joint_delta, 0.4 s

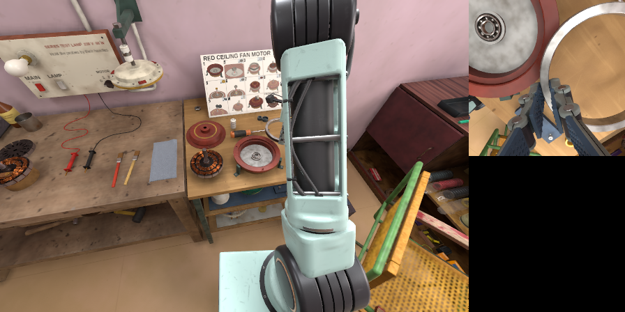R joints -10 37 -27 98 20 50 82, 533 -87 103, -1 -1 -100, 96 -28 0, 11. Torso joints 419. Base. Camera -4 132 670, 62 -2 -78, -4 -100 0

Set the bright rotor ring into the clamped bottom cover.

R373388481648465456599489 B500500500
